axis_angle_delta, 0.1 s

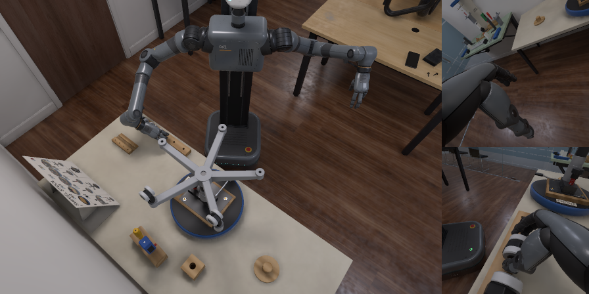R 355 -407 78, -41 26 -87, 56 83 -1, 53, tips 17 12 124, 27 81 125, 6 81 125, -16 81 121. L 241 607 324, -1 1 -100, -100 0 1, 96, tips 17 11 122, 29 -103 124, 6 -105 125, -13 -41 67. Base. Camera 1342 16 1516, -53 -4 -84, -7 100 -1

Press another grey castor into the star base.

right position: 0.0 0.0 0.0; rotation: -0.67 -0.71 0.20 0.2; gripper: 5.2; thumb: 0.0 0.0 0.0; index: 0.0 0.0 0.0; middle: 0.0 0.0 0.0; ring: 0.0 0.0 0.0
left position: 0.0 0.0 0.0; thumb: 0.0 0.1 0.0; index: 0.0 -0.2 0.0; middle: 0.0 0.0 0.0; ring: 0.0 0.0 0.0
base: 0.0 0.0 0.0
